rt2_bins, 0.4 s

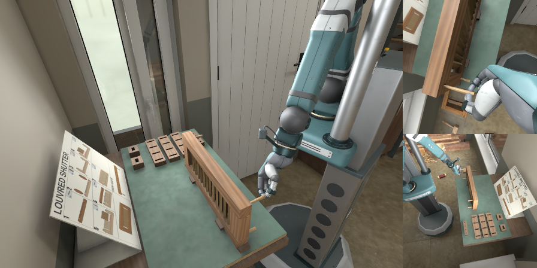R -20 500 167, -48 72 -50, 53 -21 -82, 0, tips 17 35 106, 19 55 107, 7 44 63. Base. Camera -226 881 649, 66 -53 -53, -65 -76 -5

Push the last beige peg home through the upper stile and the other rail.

0 129 131 128 128 128 128 254 128 128 128 128 128 128 128 128 128 128 128 128
